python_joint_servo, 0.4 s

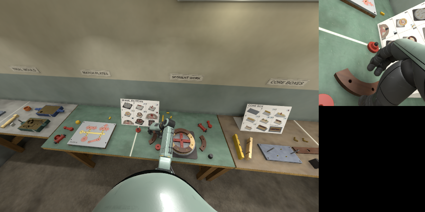R joints 18 16 83 34 -84 -67, 609 -45 88, 0 0 -100, 65 76 0, 58, tips 19 18 148, 31 95 150, 8 94 150, -14 48 80. Torso joints 823. Base. Head -9 45. Camera 110 -12 955, 70 -11 -71, -15 -99 0
arm.servo_j([0.313, 0.275, 1.441, 0.591, -1.463, -1.168])
arm.gripper.move(0.058)
arm.move_thumb(0.019, 0.018, 0.148)
arm.move_index(0.031, 0.095, 0.150)
arm.move_middle(0.008, 0.094, 0.150)
arm.move_ring(-0.014, 0.048, 0.080)
torso.move(0.823)
base.move(0.000, 0.000, 0.000)
head.move(-0.150, 0.787)

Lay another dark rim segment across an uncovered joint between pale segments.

arm.servo_j([0.310, 0.302, 1.343, 0.616, -1.454, -1.281])
arm.move_thumb(0.019, 0.017, 0.148)
arm.move_middle(0.008, 0.095, 0.150)
arm.move_ring(-0.014, 0.049, 0.079)
